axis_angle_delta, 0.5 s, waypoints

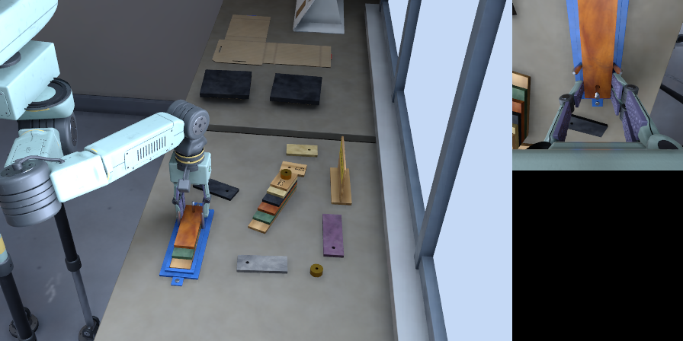R 558 -11 42, 0 0 -100, -100 -8 0, 45. Base. Camera 885 -1007 971, -14 77 -62, 98 19 2

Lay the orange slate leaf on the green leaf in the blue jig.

position: 0.0 0.0 -0.2; rotation: -0.72 -0.69 -0.05 0.1; gripper: 5.8
